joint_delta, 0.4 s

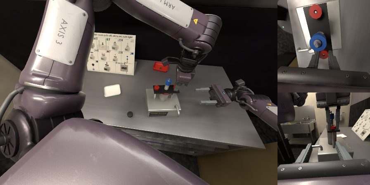R joints 78 30 -108 53 -2 98 -118, 529 -75 181, -55 83 -3, 83 55 0, 64. L joints 132 10 -130 95 -55 38 -78, 499 49 211, 0 0 -100, 94 33 0, 23. Torso joints 766. Base. Camera 120 38 608, 50 32 -81, 53 -85 0

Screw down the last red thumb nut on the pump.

R500499500498500501500500 L499500501499498501503515 B500500500
